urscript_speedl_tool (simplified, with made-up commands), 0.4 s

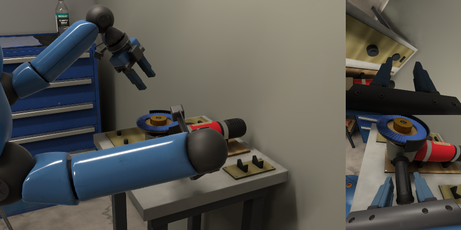R 19 391 726, -18 53 83, 84 -35 40, 45. L -77 300 1060, 52 82 24, 44 -50 75, 46. Base. Camera 449, 1 36 93, 100 -2 0

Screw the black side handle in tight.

right: speedl(in_tool([-0.007, -0.001, -0.010, 0.01, 0.70, 0.00]), a=5)
right: rq_move(133)
left: speedl(in_tool([0.000, 0.000, 0.000, 0.00, 0.00, 0.00]), a=5)
left: rq_move(130)
set_base([0.000, 0.000, 0.000])
